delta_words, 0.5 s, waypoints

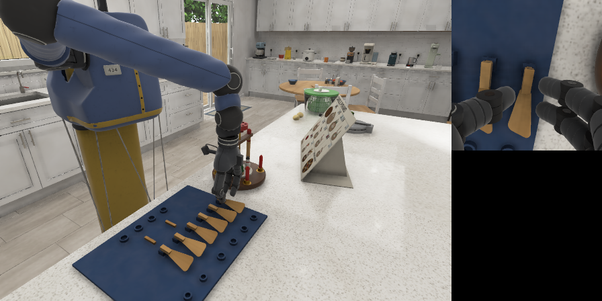R 2 473 702, -3 100 6, 45 -4 89, 24, tips 0 -24 177, 15 22 178, -15 22 178. Base. Camera 530, 0 42 91, 100 0 0

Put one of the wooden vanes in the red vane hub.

R right 2 down 16 away 1 ccw 1 close 5t500504500i500498500m500498500
